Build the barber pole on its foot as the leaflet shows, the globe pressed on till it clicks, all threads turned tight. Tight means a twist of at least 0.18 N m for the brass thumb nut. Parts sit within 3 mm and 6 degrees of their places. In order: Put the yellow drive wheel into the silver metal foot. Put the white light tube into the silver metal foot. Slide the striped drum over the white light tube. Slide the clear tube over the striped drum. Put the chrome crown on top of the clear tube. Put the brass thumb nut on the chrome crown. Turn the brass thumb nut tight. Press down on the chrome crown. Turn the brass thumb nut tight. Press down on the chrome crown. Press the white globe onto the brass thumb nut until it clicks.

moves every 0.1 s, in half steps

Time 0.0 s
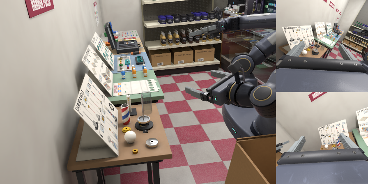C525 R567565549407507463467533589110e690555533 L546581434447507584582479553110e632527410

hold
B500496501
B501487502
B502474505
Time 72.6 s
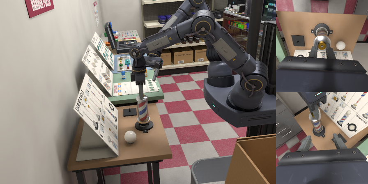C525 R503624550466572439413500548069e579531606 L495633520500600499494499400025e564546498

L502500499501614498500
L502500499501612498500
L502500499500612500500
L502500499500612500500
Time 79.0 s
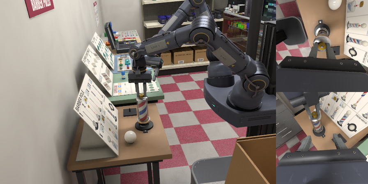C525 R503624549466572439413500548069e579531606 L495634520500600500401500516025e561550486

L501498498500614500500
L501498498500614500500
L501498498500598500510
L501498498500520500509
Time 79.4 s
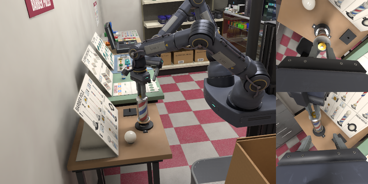C525 R503624549466572439413500548069e579531606 L495634520500600500445500584025e559553481

L501498498500438500500
L501498498500394500500
L501498498500384500500
L504498501500386500500
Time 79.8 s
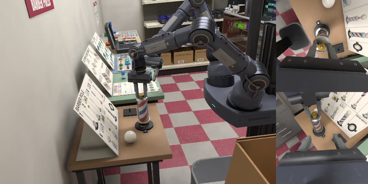C525 R503624549466572439413500548069e579531606 L495634520500600500403500524034e560551484

L504498501499384502500
L504498501500386500500
L502498501500384500500
L502500501500386500500
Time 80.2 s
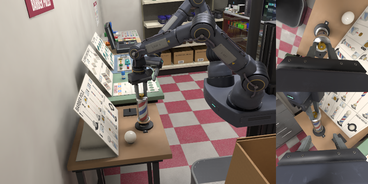C525 R503624549466572439413500548069e579531606 L495634520500600500417500444034e562548490

L502500501500388500500
L502498499500386500500
L502498499500386500500
L502498501500388500500
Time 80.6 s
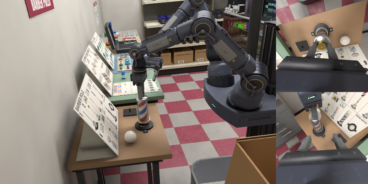C525 R503624549466572439413500548069e579531606 L495634520500600500486500401034e564546496

L502498501498388499500
L502498499498384499500
L502500499500386500500
L502500499499386502500
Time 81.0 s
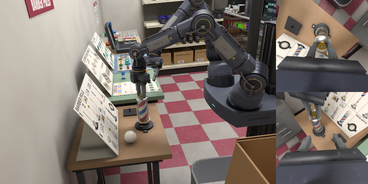C525 R503624549466572439413500548069e579531606 L495634520501600500565499424034e565546502

L502498501499386502500
L502498501500388500500
L502498501500386500500
L502498499499386502500
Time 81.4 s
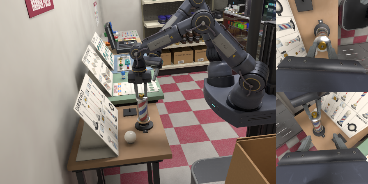C525 R503624549466572439413500548069e579531606 L495634520501600500600499496034e566545509

L502498499499388502485
L502498499500384500500
L502500501500394500500
L502500501500432500500
